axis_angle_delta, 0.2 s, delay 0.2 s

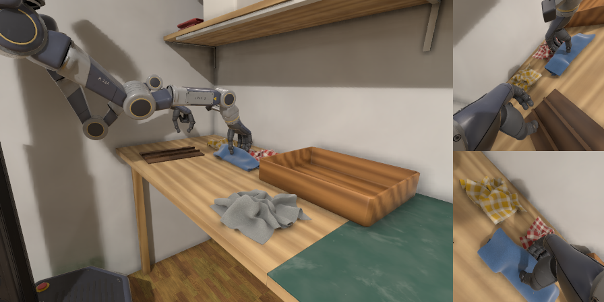R 701 -51 804, -12 -4 -99, 93 35 -13, 26, tips 15 26 124, 21 67 125, 4 67 126, -12 68 122, -27 69 109. L 553 171 868, 0 -1 -100, -99 13 -1, 30, tips 15 -24 124, 24 -69 126, 7 -69 125, -10 -40 66, -22 -39 59. Base. Camera 226 -893 1070, 44 86 -27, 89 -46 1

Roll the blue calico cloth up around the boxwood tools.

right position: -0.5 -0.5 2.5; rotation: 0.35 -0.92 -0.20 3.6; thumb: 0.0 0.0 0.0; index: 0.0 0.0 0.0; middle: 0.0 -0.1 0.0; ring: 0.0 0.0 0.0; little: 0.0 0.0 0.0
left gripper: 3.0; thumb: 0.0 0.0 0.0; index: 0.0 0.0 0.0; middle: 0.0 0.0 0.0; ring: 0.0 0.0 0.0; little: 0.0 0.0 -0.1
